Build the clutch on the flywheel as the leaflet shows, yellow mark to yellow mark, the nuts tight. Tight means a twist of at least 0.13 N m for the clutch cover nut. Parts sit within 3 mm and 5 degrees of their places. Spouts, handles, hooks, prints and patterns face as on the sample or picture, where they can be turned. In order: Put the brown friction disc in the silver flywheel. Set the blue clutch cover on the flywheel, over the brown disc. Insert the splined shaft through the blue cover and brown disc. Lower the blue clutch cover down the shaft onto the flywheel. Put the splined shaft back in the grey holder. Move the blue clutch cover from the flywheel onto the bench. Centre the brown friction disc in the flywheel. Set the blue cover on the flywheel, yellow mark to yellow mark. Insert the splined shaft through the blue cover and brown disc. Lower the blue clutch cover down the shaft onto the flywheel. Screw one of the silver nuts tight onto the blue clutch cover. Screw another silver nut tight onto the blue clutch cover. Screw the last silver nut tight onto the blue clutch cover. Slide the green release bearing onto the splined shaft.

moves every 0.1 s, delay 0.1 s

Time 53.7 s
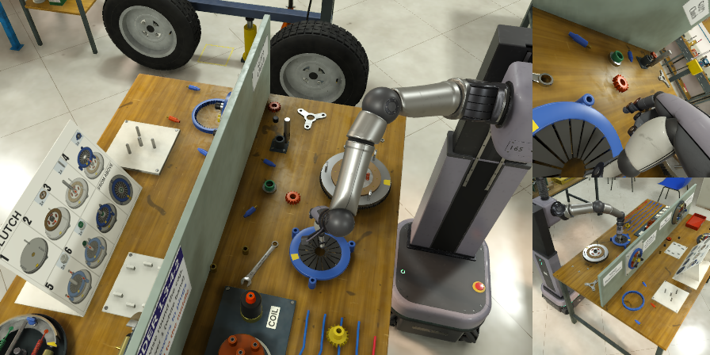C551 R533793443500600500476500597060t513490603i513589604m505537563r491534555e567704472

hold
R501499500
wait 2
R500509503
R499520505
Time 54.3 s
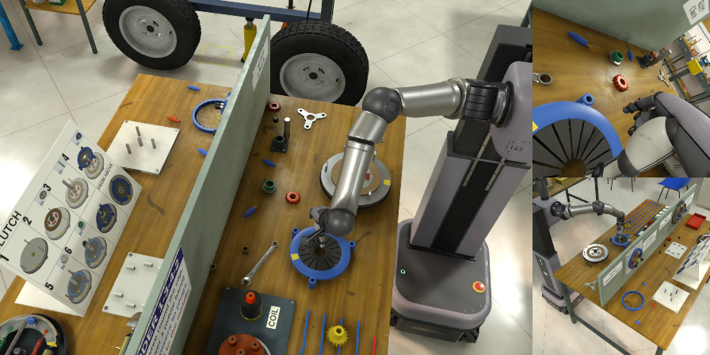C551 R533794443500600500476500597060t513490603i513589604m505537563r491534555e567704472

R499527506
R499527504
R500526502
R501524501
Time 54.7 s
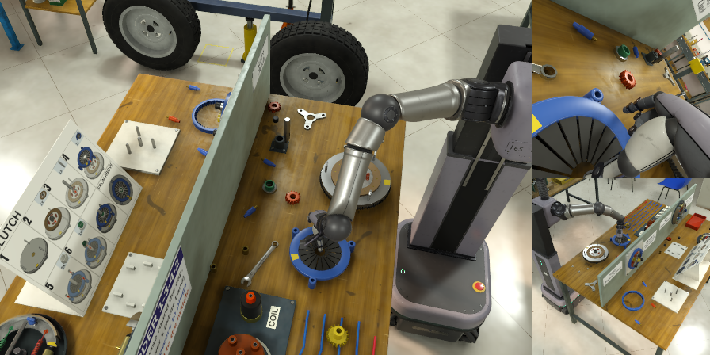C551 R533803444500600501476499597060t513490603i513589604m505537563r491534555e567709470

R501517500
hold
hold
hold
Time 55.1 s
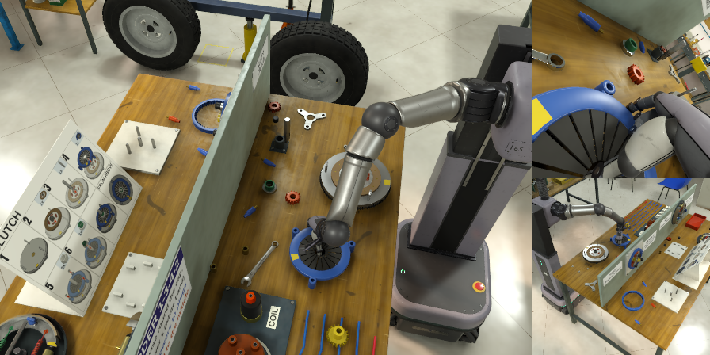C551 R533806444500600500476500597060t513490603i513589604m505537563r491534555e568712468

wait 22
R502499498
R503499496t500506501i500494501
R503499496499499500500t500510498i500491499
Ri500491498
